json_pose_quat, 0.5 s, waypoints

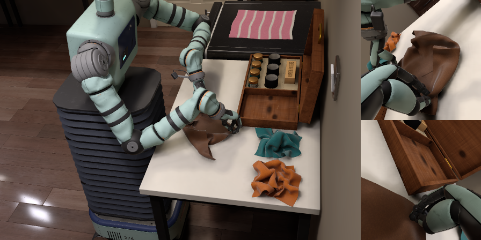R 503 -134 11, 1 0 -100, 88 47 0, 0, tips 13 42 100, 20 37 101, 3 47 104. L 373 -29 22, 0 0 -100, -58 82 0, 0, tips 14 -36 103, 18 -47 105, 3 -45 104. Base. Camera 714 -1374 1087, -24 74 -62, 97 23 -10
{"right": {"position": [0.503, -0.134, 0.011], "rotation": [0.002, 0.515, 0.857, 0.002], "gripper": 0.000, "thumb": [0.013, 0.042, 0.100], "index": [0.020, 0.037, 0.101], "middle": [0.003, 0.047, 0.104]}, "left": {"position": [0.373, -0.029, 0.022], "rotation": [0.000, 0.304, -0.953, -0.001], "gripper": 0.000, "thumb": [0.014, -0.036, 0.103], "index": [0.018, -0.047, 0.105], "middle": [0.003, -0.045, 0.104]}, "base": [0.000, 0.000, 0.000]}

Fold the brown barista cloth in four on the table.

{"right": {"position": [0.504, -0.135, 0.011], "rotation": [0.001, 0.515, 0.857, 0.001], "thumb": [0.016, 0.060, 0.090], "index": [0.016, 0.031, 0.097], "middle": [0.004, 0.037, 0.100]}, "left": {"position": [0.373, -0.029, 0.023], "thumb": [0.017, -0.059, 0.090], "index": [0.016, -0.028, 0.096], "middle": [0.004, -0.038, 0.100]}}
